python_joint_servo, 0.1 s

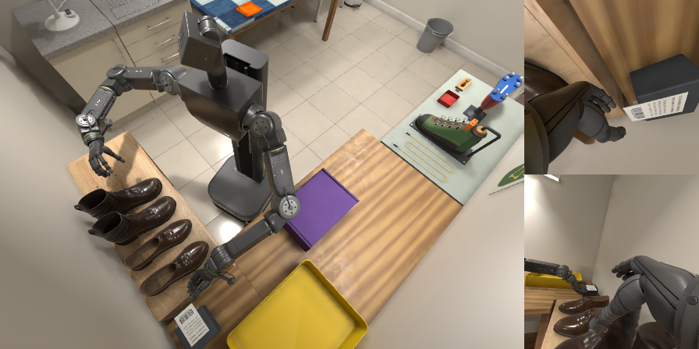R joints 22 73 -21 113 -36 39 142, 466 -202 302, 5 78 -62, 65 44 61, 81, tips 13 -10 103, 18 89 104, 3 89 105, -11 90 102, -23 88 85. L joints 42 43 -48 80 -130 38 33, 689 276 100, 99 -8 -7, 9 31 95, 36, tips 13 -15 104, 18 -63 106, 3 -64 105, -10 -65 103, -23 -66 92. Torso joints 715. Base. Camera 538 463 1086, -38 -21 -90, -52 85 2
right.servo_j([0.388, 1.276, -0.366, 1.975, -0.629, 0.673, 2.478])
right.gripper.move(0.081)
right.move_thumb(0.013, -0.010, 0.103)
right.move_index(0.018, 0.089, 0.104)
right.move_middle(0.003, 0.089, 0.105)
right.move_ring(-0.011, 0.090, 0.102)
right.move_little(-0.023, 0.088, 0.085)
left.servo_j([0.735, 0.756, -0.832, 1.393, -2.268, 0.655, 0.570])
left.gripper.move(0.036)
left.move_thumb(0.013, -0.015, 0.104)
left.move_index(0.018, -0.063, 0.106)
left.move_middle(0.003, -0.064, 0.105)
left.move_ring(-0.010, -0.065, 0.103)
left.move_little(-0.023, -0.066, 0.092)
torso.move(0.715)
base.move(0.000, 0.000, 0.000)

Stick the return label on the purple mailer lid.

right.move_thumb(0.013, -0.010, 0.104)
left.servo_j([0.733, 0.722, -0.847, 1.404, -2.451, 0.697, 0.653])
left.move_ring(-0.010, -0.064, 0.103)
base.move(0.000, 0.000, -0.001)
